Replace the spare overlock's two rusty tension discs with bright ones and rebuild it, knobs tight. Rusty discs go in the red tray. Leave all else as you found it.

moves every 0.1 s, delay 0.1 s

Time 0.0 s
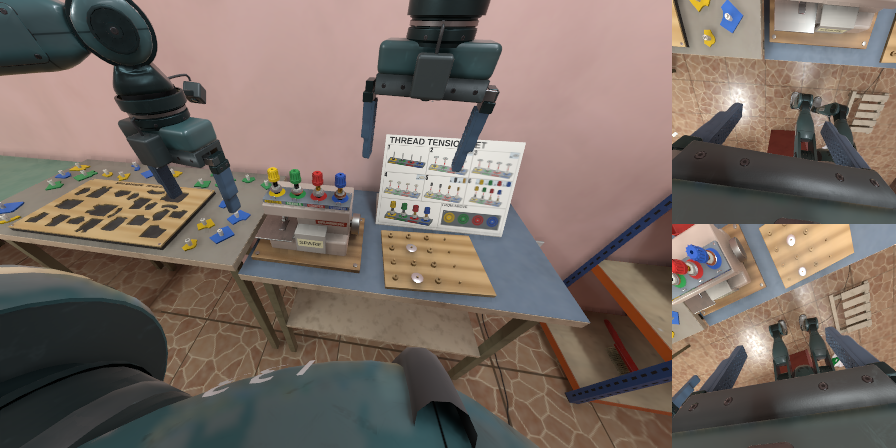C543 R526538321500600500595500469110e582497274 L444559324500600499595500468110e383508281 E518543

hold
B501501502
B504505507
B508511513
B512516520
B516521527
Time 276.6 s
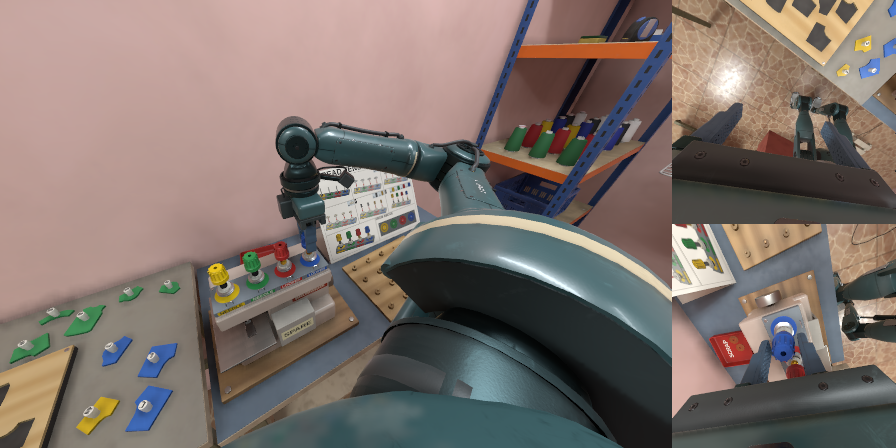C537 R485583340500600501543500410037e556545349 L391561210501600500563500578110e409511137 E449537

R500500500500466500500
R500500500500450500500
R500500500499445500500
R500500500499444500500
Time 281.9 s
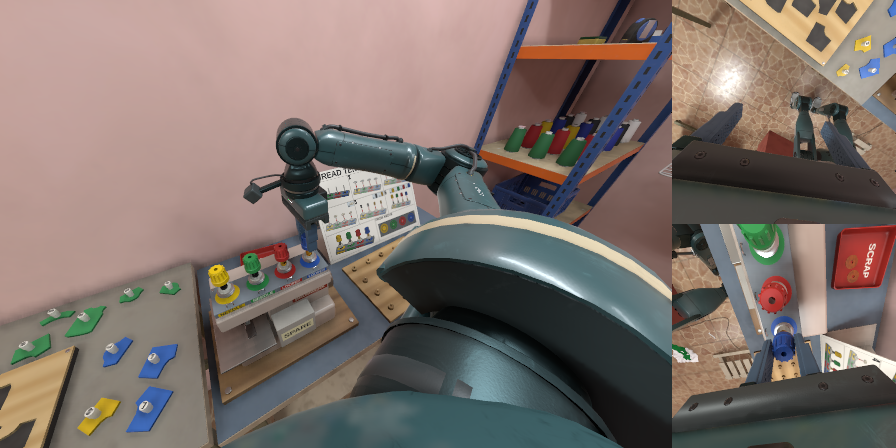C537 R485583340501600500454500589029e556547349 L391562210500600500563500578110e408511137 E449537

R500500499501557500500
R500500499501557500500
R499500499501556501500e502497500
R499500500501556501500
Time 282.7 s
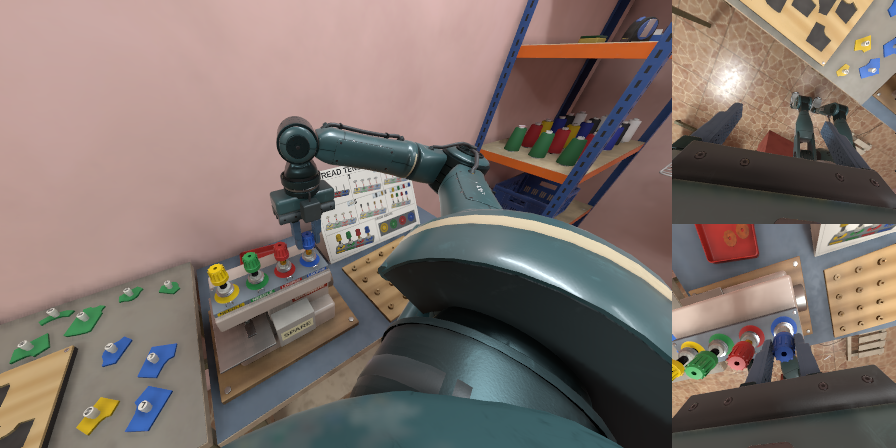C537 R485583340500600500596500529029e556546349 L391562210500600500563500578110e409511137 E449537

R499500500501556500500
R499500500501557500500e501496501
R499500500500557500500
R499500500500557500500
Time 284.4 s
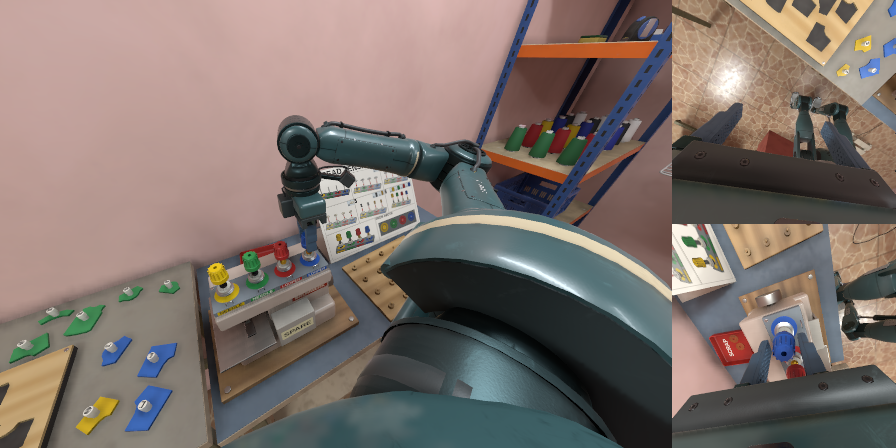C537 R485582340499600501547501412038e557545349 L391561210501600500563500578110e409510137 E449537

R500500500500444500500
R500500500500443500500
R500500500500444500500e500498500
R500500500499443500500
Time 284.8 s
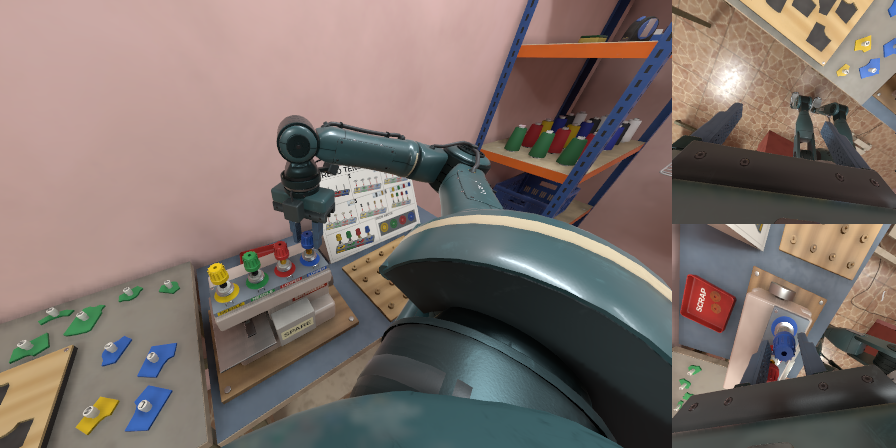C537 R485582340500600501598500480038e556545349 L391561210501600500563500578110e409510137 E449537

R500500500499443500500
R500500500500444499500
R500500500500443500500
R500500499500443500500
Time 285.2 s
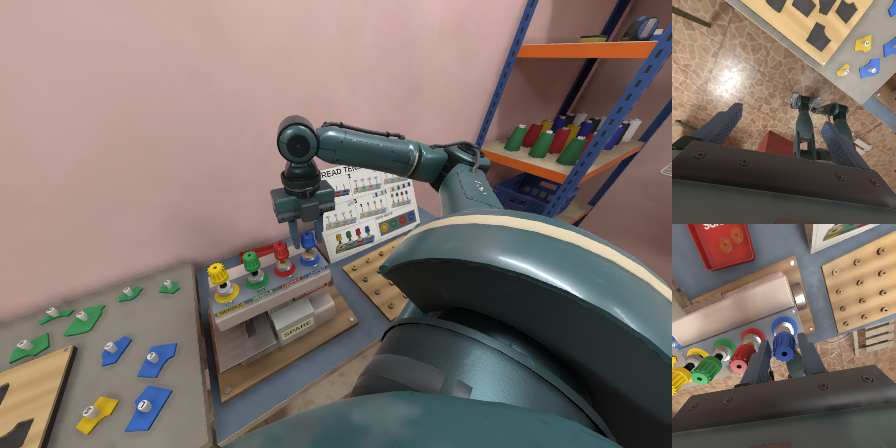C537 R484582340500600500582500558038e556545349 L391561210501600500563500578110e409510137 E449537

R500500500500444500500
R500500500500444499500e499497501
R500500500500444499500
R500500500500443500500
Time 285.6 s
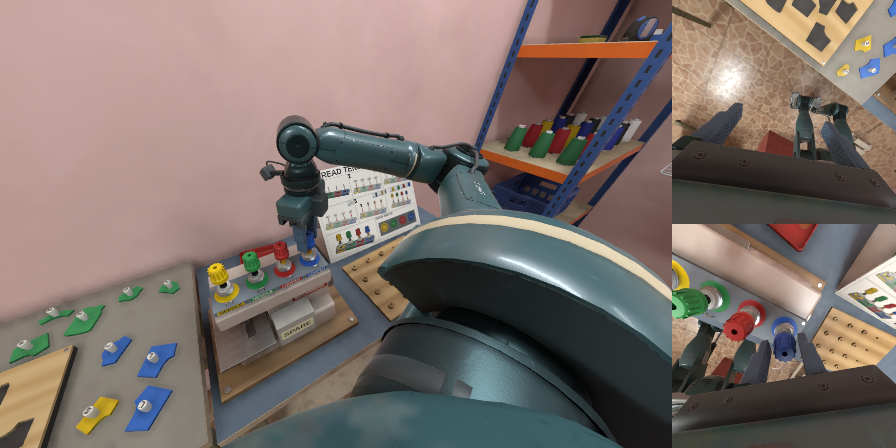C537 R485582340500600500513499599038e556545349 L391561210501600500563500578110e409510137 E449537

R500500500499443500500
R500500500499443500500
R500500500500444500500
R500500500500444500500
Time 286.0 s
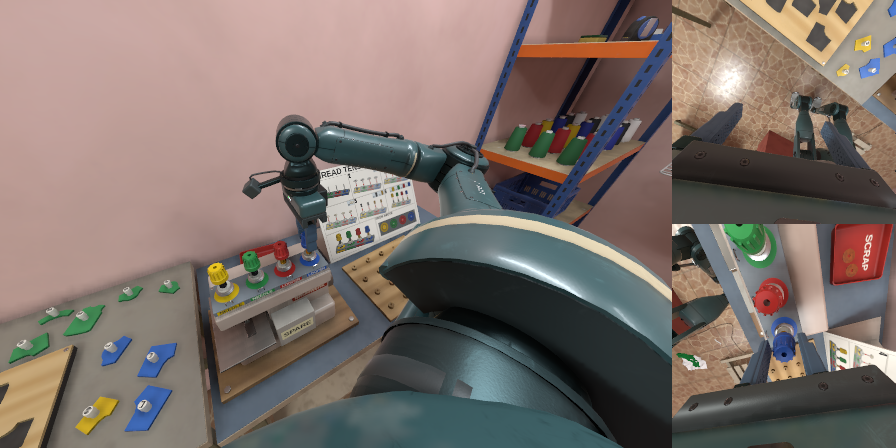C537 R484582340500600500436500577038e556546349 L391561210501600500563500578110e409510137 E449537

R500500500500443500500
R500501500500443500500e500497500
R500500500500444500500
R501499500500444500500
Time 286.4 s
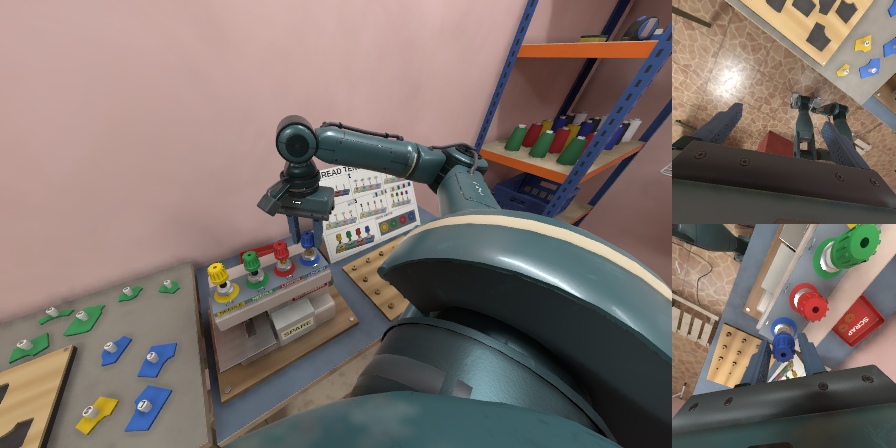C537 R484582340500600501400500505038e556545349 L391561210501600500563500578110e409510137 E449537

R501500500500444500500
R500500500500443500500
R500500500500443500500
R500500500500443499500
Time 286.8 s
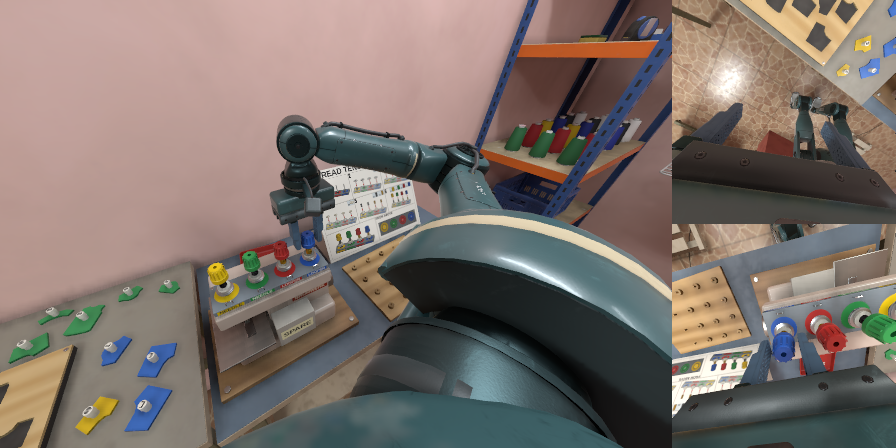C537 R485582340500600501428501430038e556546349 L391561210501600500563500578110e409510137 E449537

R500500500500444499500
R499500500500456500500
R500501500500477500500
hold
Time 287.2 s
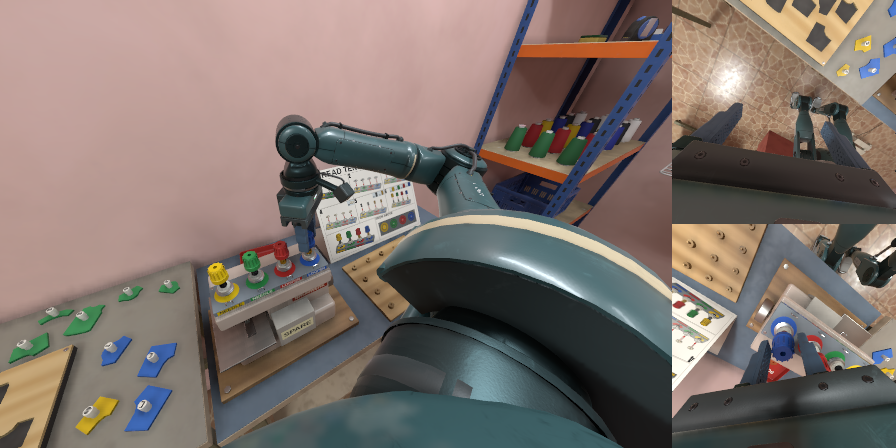C537 R485582340500600501489501401038e556547349 L391561210501600500563500578110e409510137 E449537

R500500501
hold
R500500500499500500462
hold
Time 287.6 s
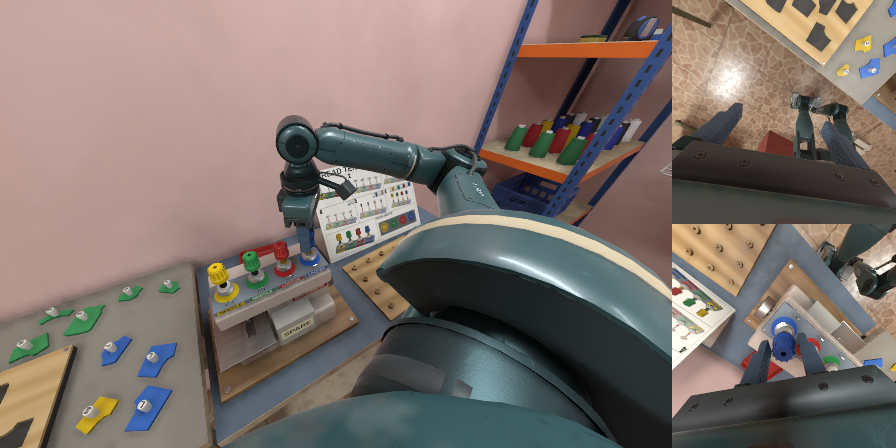C537 R485582340500600501491501400037e556547349 L391561210501600500563500578110e409510137 E449537

R500500500
hold
R500500500500513500500
R500500500501535500500e501496500
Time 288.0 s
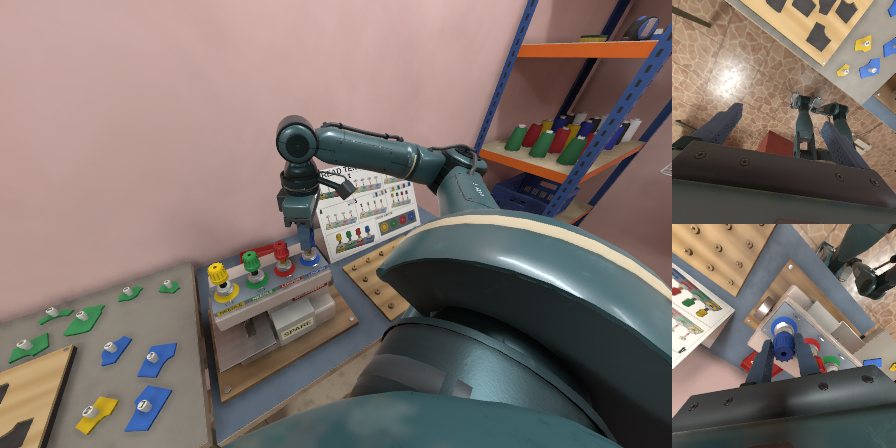C537 R485582340500600501490501401029e556547349 L391561210501600500563500578110e409510137 E449537

R500500500501550500500
R500500499501555500500
R500500499501556500500
R500500499501557500500
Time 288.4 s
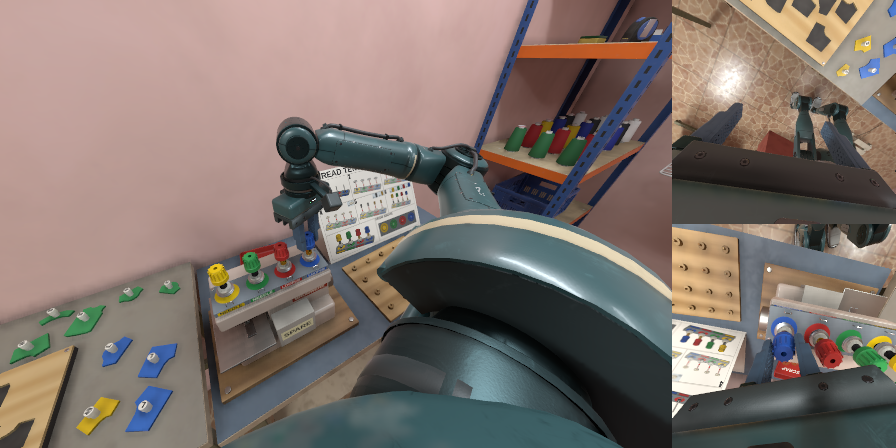C537 R485583340500600500427500431029e556546349 L391562210500600500563500578110e409511137 E449537

R500500499501557500500
R500500499501557500500
R500500499500556500500
R500500499500556500500e500497500
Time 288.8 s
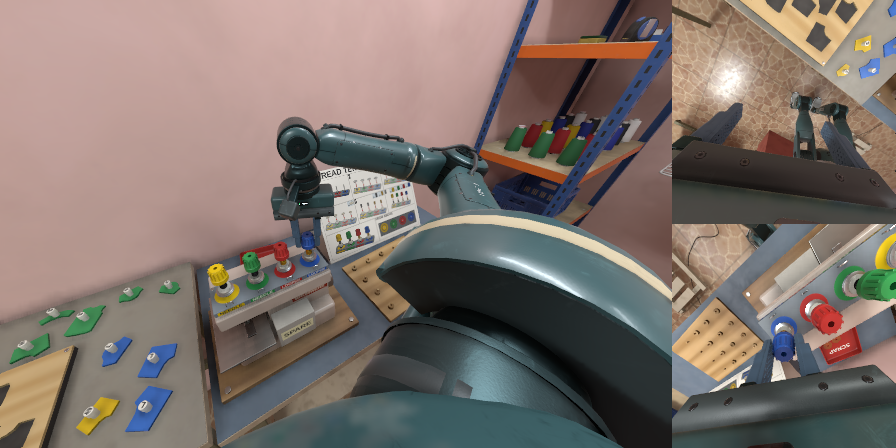C537 R485583340500600501400500507029e556547349 L391562210501600500563500578110e409511137 E449537

R500500499500556500500
R500500499500557500500
R499500499500557500500
R499500499500556500500
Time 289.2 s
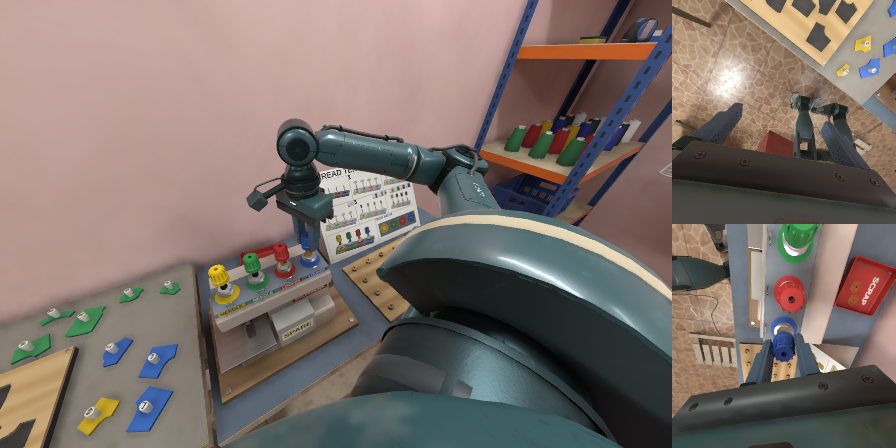C537 R485583340501600500437500578029e556547349 L391562210500600500563500578110e408511137 E449537

R499500499500557500500
R499500499501556500500
R499500499501556500500e501495501
R499500499501556501500
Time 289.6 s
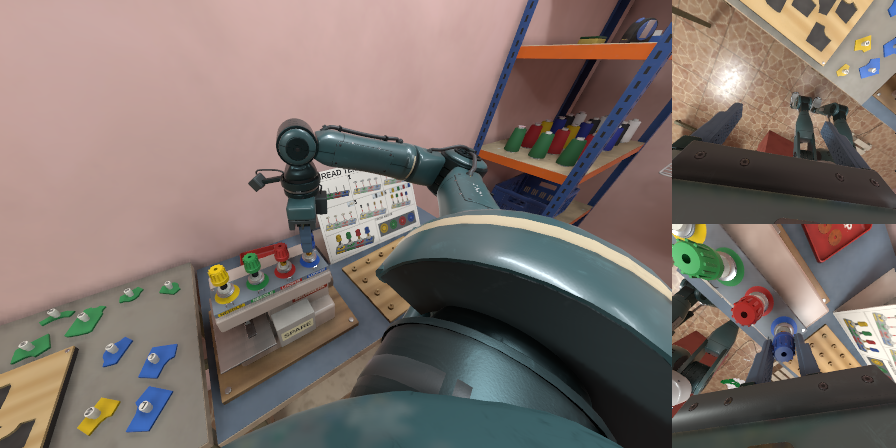C537 R485583340501600500514500599029e556546349 L391562210501600500563500578110e409511137 E449537

R499500499501557501500
R499500500501557501500
R499500500501557500500
R499500500501557500500
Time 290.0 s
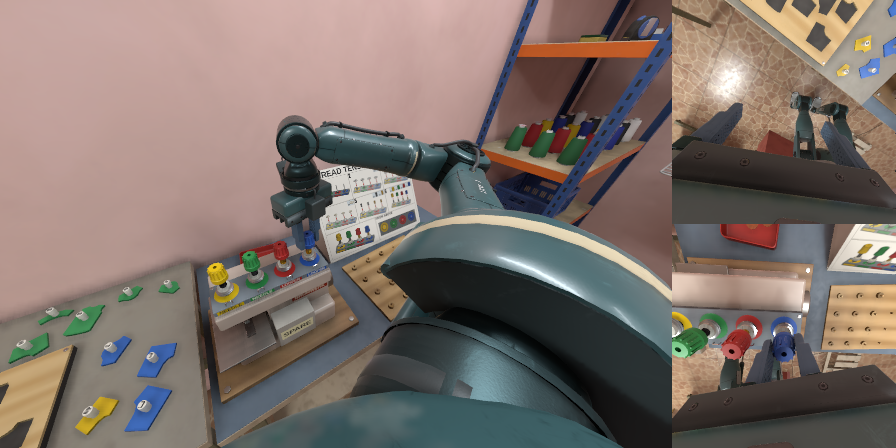C537 R485582340500600500582500557029e556545349 L391561210501600500563500578110e409510137 E449537

R499500500500556500500
R499500500501557500500
R499500500501557500500
R499500500501556500500
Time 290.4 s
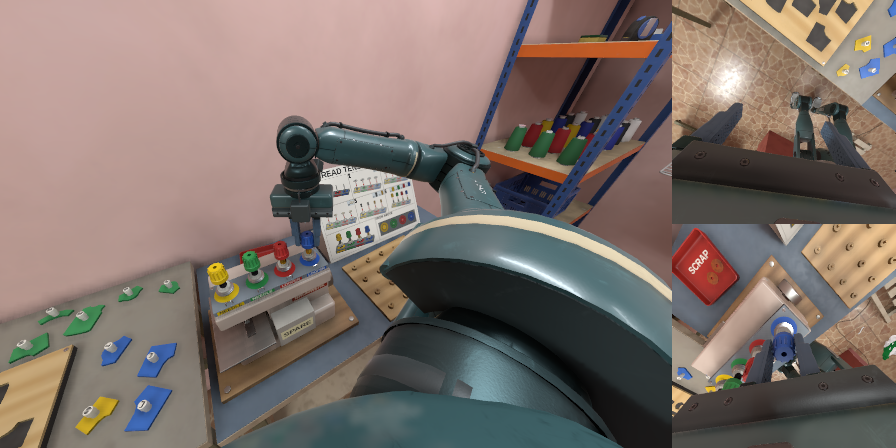C537 R485582340500600501598500478029e556545349 L391561210500600500563500578110e409510137 E449537

R500500500500556501500e501498499
R500500500501557501500
R500500500501545501500
R499500500501523500500
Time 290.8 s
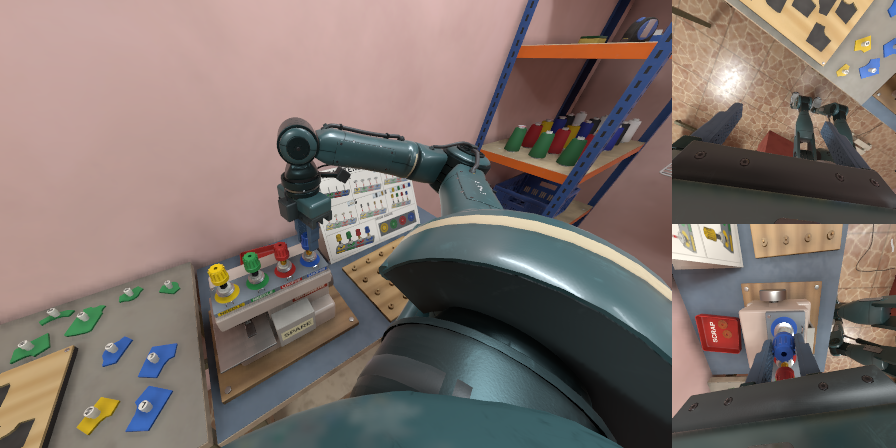C537 R485583340500600501552500415029e557546349 L391562210500600500563500578110e409511137 E449537

hold
hold
hold
R500500500500500501510
R500500500500500501509
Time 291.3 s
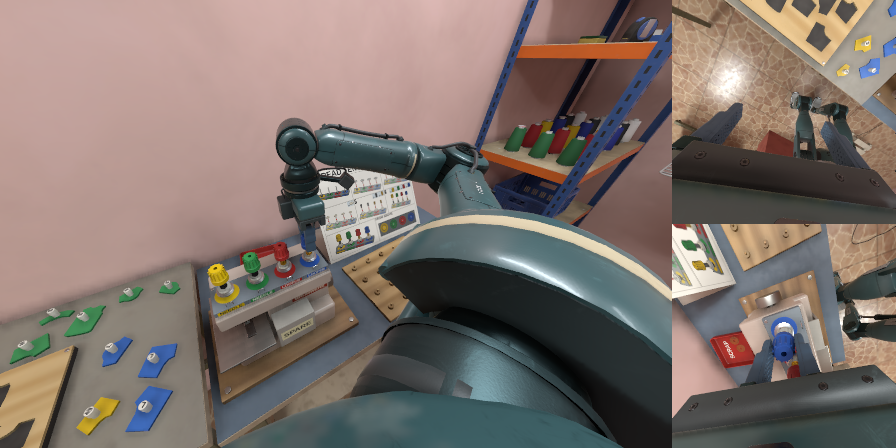C537 R485583340501600501542500409029e556546349 L391562210501600500563500578110e409511137 E449537

hold
hold
R500500500500487500500
R500500500500465500500
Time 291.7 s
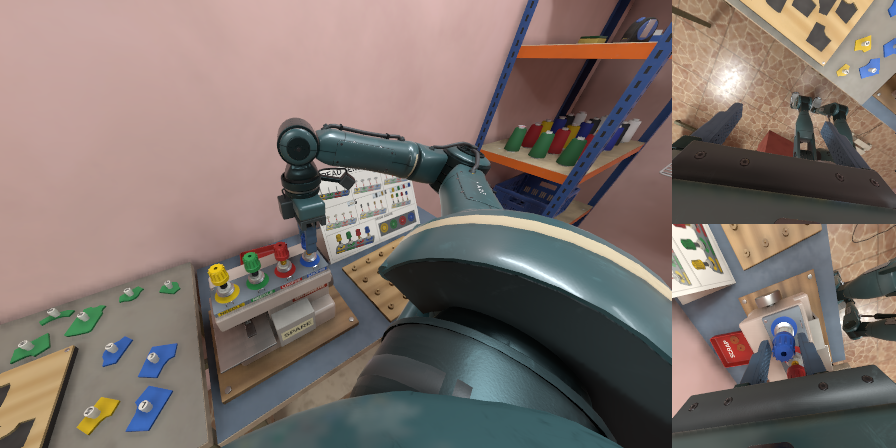C537 R485583340500600501542501409038e557546349 L391562210501600500563500578110e409511137 E449537

R500500500500450500500
R500500500500445500500e500497500
R500499500500443499500
R500499500500443499500
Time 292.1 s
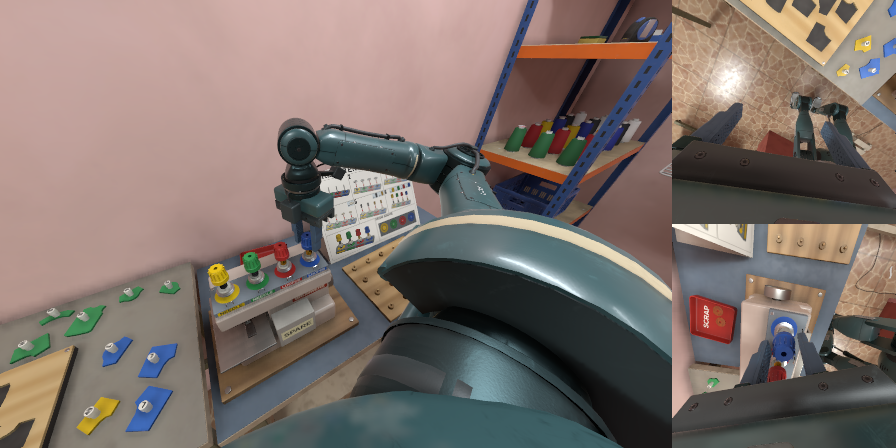C537 R485583340500600501592501460038e557545349 L391562210501600500563500578110e409511137 E449537

R500500500499443500500
R500500500499444500500
R500500500500444500500
R500500499500443500500
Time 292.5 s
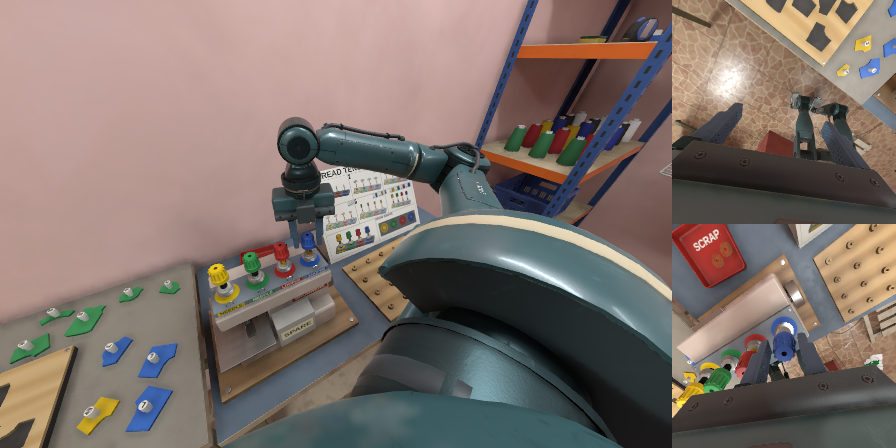C537 R485583340500600500592500540038e557546349 L391562210501600500563500578110e409511137 E449537

R500500500500443500500
R500500500500444499500e499497501
R500500500500444499500
R500500500499443500500
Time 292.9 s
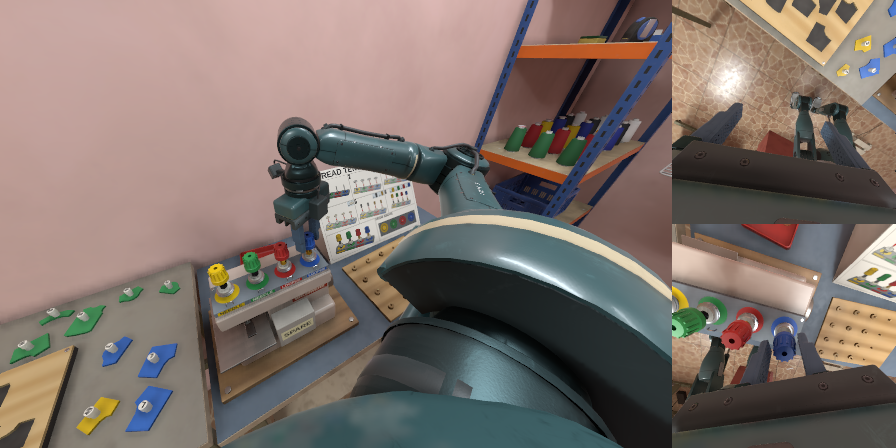C537 R485583340500600501533499594038e556545349 L391561210501600500563500578110e409511137 E449537

R500500500499443500500
R500500500500444500500
R500500500500444500500
R500500500500444500500
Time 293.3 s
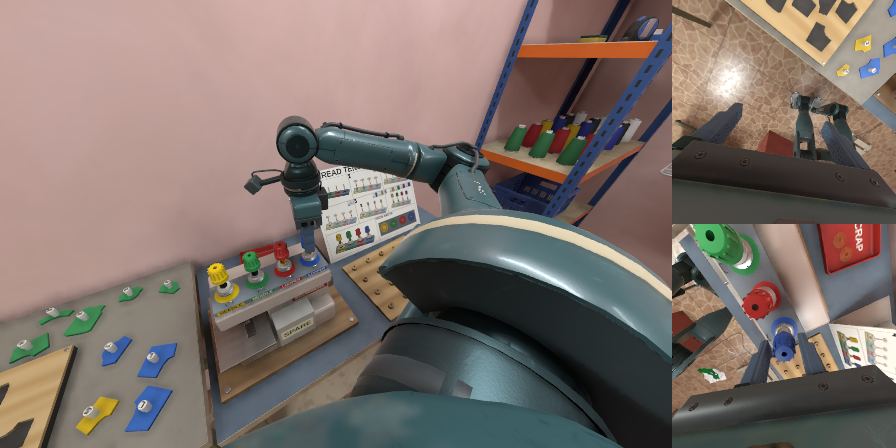C537 R485582340500600500453500588038e556546349 L391561210501600500563500578110e409510137 E449537

R500500500500443500500
R500500500500443500500
R500500500500443500500e500498500
R500500500500444500500
